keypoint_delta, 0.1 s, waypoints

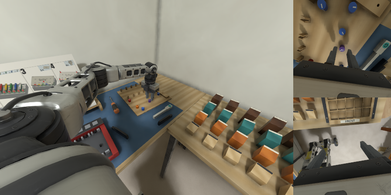R 474 208 -155, 0 100 0, 77 0 -64, 110. L 21 411 538, 0 100 0, 76 0 -65, 32. Base. Head 40 37. Camera 456, 0 60 80, 100 0 0

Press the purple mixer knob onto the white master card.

R500500499 L500518502499499496501500499 B500500500 E498500
